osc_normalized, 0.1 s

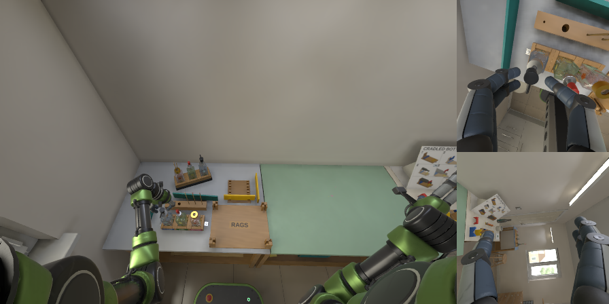R 393 -624 590, 61 -79 4, -2 3 100, 126, tips 0 -75 146, 12 74 147, -12 74 147. L 473 345 199, -4 21 -98, 18 -96 -21, 39, tips 0 29 146, 12 -28 147, -12 -28 147. Base. Camera 111 1 1051, 66 2 -75, 3 -100 0

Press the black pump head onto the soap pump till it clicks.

[0.000, 0.000, 0.000, 0.000, 0.000, 0.000, -1.00, 0.000, 0.000, 0.000, 0.000, 0.000, 0.000, 0.000, 0.000, 0.000, -0.001, 0.003, -0.016, 0.000, 0.000, 0.000, 0.37, 0.000, 0.000, 0.000, 0.000, 0.000, 0.000, 0.000, 0.000, 0.000, 0.000, 0.000, 0.000]
